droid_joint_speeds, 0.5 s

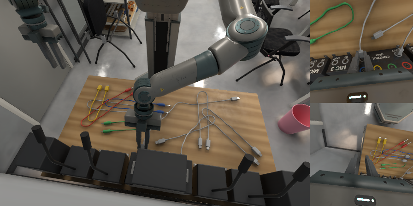R joints 105 74 -106 126 -96 80 -128, 497 -402 204, 17 0 -99, 0 100 0, 30. L joints 84 11 -107 78 60 -63 79, 762 7 57, 45 0 -90, 1 100 0, 17. Torso joints 759. Base. Camera 933 81 693, -52 -7 -85, -13 99 0

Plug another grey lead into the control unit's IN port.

[0.00, 0.00, 0.00, 0.00, 0.00, 0.00, 0.00, 0.76, -0.01, -0.02, 0.01, -0.08, 0.02, 0.02, -0.06, 1.00, 0.000, 0.000, 0.000, 0.000]
